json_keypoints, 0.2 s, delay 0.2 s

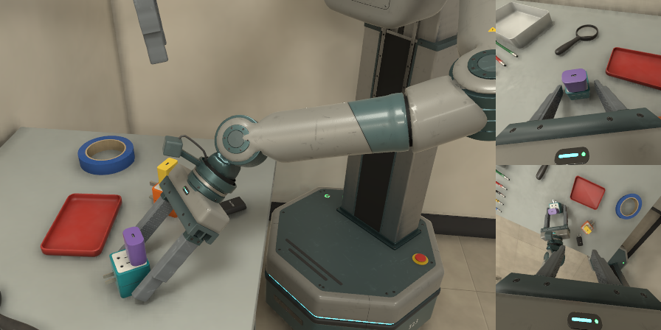R 708 133 319, -10 12 -99, -47 -88 -6, 66. L 837 233 22, 70 -14 -70, -20 -98 -1, 80. Camera 1036 767 588, -51 -65 -56, -79 61 0
{"right": {"points": [719.3, 118.1, 437.1, 727.9, 170.4, 321.2, 687.4, 95.1, 315.9]}, "left": {"points": [752.4, 249.8, 105.3, 826.6, 184.0, 21.3, 846.8, 281.6, 21.8]}}

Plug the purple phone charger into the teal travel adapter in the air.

{"right": {"points": [719.4, 118.4, 436.8, 728.0, 170.7, 320.9, 687.5, 95.4, 315.7]}, "left": {"points": [744.2, 251.9, 138.1, 818.3, 186.2, 54.0, 838.4, 283.8, 54.5]}}
